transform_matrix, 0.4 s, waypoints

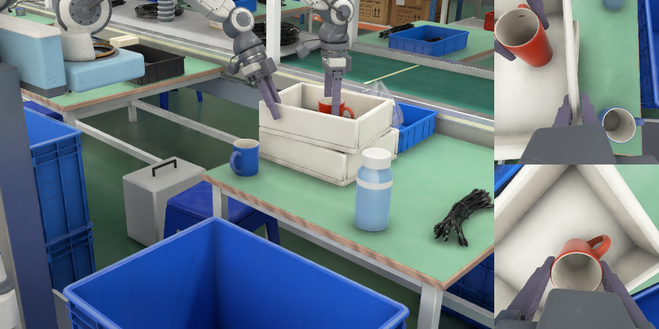R 795 -441 156, 0 0 -100, -64 -77 0, 65. L 709 -342 145, 6 -49 -87, -99 -13 0, 12. Camera -432 -1309 668, 67 63 -41, 68 -73 -1
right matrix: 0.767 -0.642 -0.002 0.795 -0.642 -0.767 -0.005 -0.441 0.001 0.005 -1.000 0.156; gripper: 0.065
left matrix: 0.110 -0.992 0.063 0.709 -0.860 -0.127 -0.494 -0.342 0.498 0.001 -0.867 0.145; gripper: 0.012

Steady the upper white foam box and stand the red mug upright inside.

right matrix: 0.767 -0.642 -0.002 0.795 -0.642 -0.767 -0.004 -0.440 0.001 0.004 -1.000 0.153; gripper: 0.055
left matrix: 0.110 -0.992 0.065 0.708 -0.859 -0.127 -0.495 -0.342 0.500 -0.001 -0.866 0.147; gripper: 0.011
